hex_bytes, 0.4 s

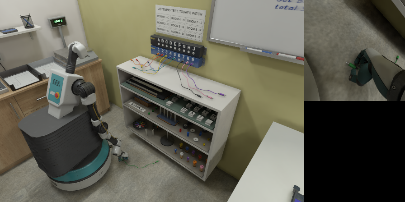R -335 1546 1165, -17 98 -14, 66 22 72, 10, tips 17 29 106, 18 64 108, 6 44 75, -10 40 66, -21 39 60. Base. Camera 1549, -2 58 81, 100 3 0

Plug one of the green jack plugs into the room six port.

814803804800800800E47800800800800800800800800800800800800800800800800800800
